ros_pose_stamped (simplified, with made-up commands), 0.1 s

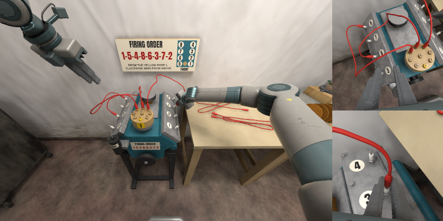R 847 -94 45, 65 21 -73, -50 -61 -62, 14. L 578 301 369, 46 -10 -88, -21 -98 1, 25. Base. Head 0 40. Camera 140 1 574, 76 0 -65, 0 -100 0
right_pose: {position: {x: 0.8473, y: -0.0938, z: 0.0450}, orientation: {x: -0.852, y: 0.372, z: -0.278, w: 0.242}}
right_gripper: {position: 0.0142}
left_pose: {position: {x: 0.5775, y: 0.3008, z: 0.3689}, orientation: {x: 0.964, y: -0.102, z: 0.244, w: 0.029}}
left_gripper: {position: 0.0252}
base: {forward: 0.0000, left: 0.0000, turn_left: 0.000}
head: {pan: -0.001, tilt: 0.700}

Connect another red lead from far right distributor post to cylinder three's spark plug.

right_pose: {position: {x: 0.8450, y: -0.0799, z: 0.0306}, orientation: {x: -0.855, y: 0.369, z: -0.265, w: 0.249}}
right_gripper: {position: 0.0002}
left_pose: {position: {x: 0.5773, y: 0.3001, z: 0.3691}, orientation: {x: 0.964, y: -0.102, z: 0.244, w: 0.029}}
base: {forward: -0.0001, left: -0.0002, turn_left: -0.001}
head: {pan: 0.000, tilt: 0.699}
